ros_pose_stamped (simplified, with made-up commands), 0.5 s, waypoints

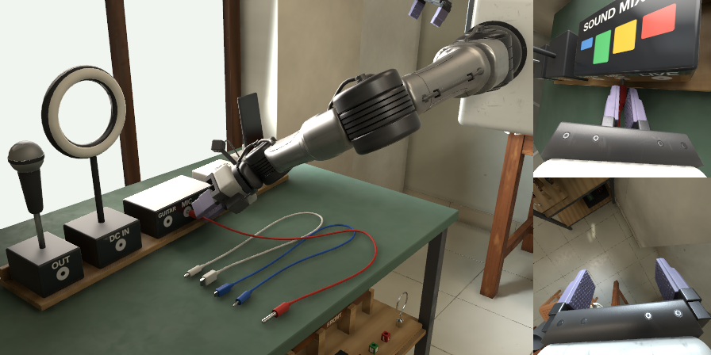R 349 -447 358, 32 31 -90, 85 -51 13, 94. L 473 553 55, 67 42 -62, -12 -76 -64, 12. Base. Camera -155 1317 529, 49 -79 -38, -85 -53 0
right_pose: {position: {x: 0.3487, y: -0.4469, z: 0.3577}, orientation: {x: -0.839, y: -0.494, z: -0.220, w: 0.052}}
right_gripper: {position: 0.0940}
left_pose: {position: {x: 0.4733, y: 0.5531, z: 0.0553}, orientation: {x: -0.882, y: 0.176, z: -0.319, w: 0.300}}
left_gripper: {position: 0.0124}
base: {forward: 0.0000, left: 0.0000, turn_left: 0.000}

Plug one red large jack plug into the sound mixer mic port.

right_pose: {position: {x: 0.3515, y: -0.4475, z: 0.3589}, orientation: {x: -0.839, y: -0.495, z: -0.221, w: 0.051}}
left_pose: {position: {x: 0.4820, y: 0.5540, z: 0.0573}, orientation: {x: -0.923, y: 0.126, z: -0.339, w: 0.131}}
left_gripper: {position: 0.0004}
base: {forward: -0.0002, left: 0.0000, turn_left: 0.001}
